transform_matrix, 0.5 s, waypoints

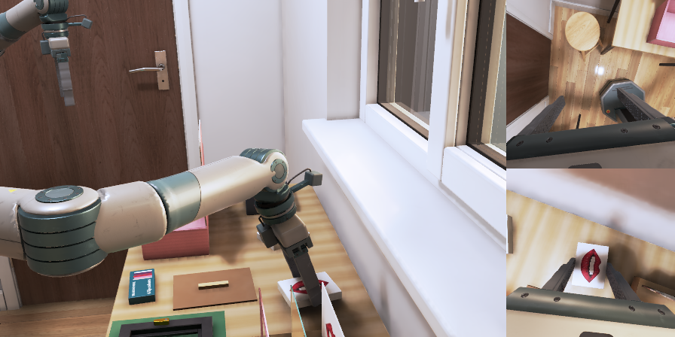R 775 -461 793, 31 -3 -95, -11 -99 0, 74. L 458 347 1043, 0 0 -100, 0 -100 0, 128. Base. Camera 359 -1220 1352, 36 87 -35, 92 -40 -5
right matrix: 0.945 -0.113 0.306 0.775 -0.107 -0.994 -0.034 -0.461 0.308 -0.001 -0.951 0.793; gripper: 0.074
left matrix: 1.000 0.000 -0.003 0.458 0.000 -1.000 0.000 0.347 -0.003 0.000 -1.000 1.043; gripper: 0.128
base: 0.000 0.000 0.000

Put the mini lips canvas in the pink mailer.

right matrix: 0.940 -0.186 0.287 0.686 -0.178 -0.983 -0.055 -0.412 0.292 0.000 -0.956 0.866; gripper: 0.070
left matrix: 1.000 0.000 -0.002 0.458 0.000 -1.000 -0.001 0.348 -0.002 0.001 -1.000 1.043
